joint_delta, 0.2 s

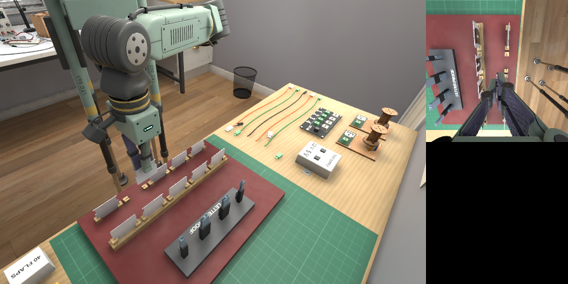R joints -51 113 80 101 -115 -95 -163, 699 -33 132, 0 0 -100, -94 -34 0, 0. Torso joints 587. Base. Camera 1049 -68 487, -65 37 -66, 46 89 4

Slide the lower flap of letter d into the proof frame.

R480490513453518489569500 T502 B500500500
